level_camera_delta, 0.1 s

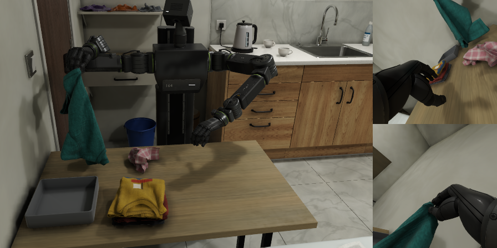R -376 321 1125, -17 66 -73, -17 -75 -64, 0, tips 16 38 102, 19 50 107, 4 47 106, -10 41 103, -23 42 92. L 63 607 1138, -36 88 -30, 68 47 57, 46, tips 12 -10 104, 18 -69 105, 4 -69 105, -11 -69 102, -23 -70 92. Base. Camera 1489, 1 42 91, 100 -2 0

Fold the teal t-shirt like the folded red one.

R511438502483489505500t500523487i498478490m500490495r500501500l500500500 L500500500t500500500i500500500m500500500r500501500l500500500 B500500500
